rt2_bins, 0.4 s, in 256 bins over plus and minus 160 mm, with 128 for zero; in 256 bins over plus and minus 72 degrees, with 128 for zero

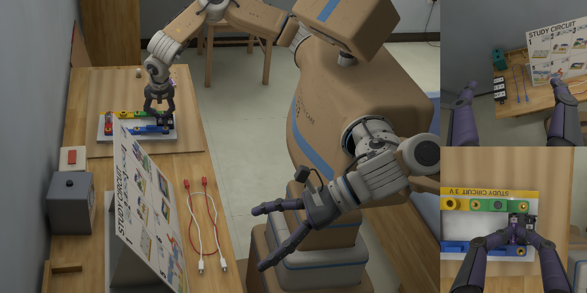R 460 -348 58, -1 -27 -96, -100 4 0, 0, tips 0 -6 143, 0 9 145. L 324 444 327, 81 -4 -58, -14 -98 -12, 126, tips 0 75 146, 0 -74 147. Base. Camera 532 1069 1016, -15 -78 -60, -99 15 5

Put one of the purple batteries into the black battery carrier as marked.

0 128 126 129 128 128 128 255 128 128 128 128 128 128 128 128 128 128 128 128 0 128 128 128 128 128 128 128 128 128
